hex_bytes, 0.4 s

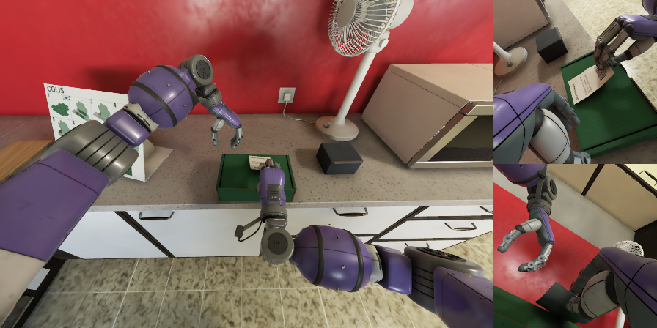R 52 380 340, -3 47 88, 9 -88 47, 0, tips 15 43 124, 20 54 125, 5 54 125, -13 49 120. L -72 352 436, -23 97 -12, -96 -24 -13, 40, tips 15 -19 124, 21 -74 125, 4 -74 125, -12 -75 122. Base. Head 0 46. Camera 1385, 0 72 69, 100 0 0

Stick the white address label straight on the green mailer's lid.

7F076381F800800800FFF800800800800800800800800800800800800800800800800800800963800800800800800800800800800800800800800800800800800
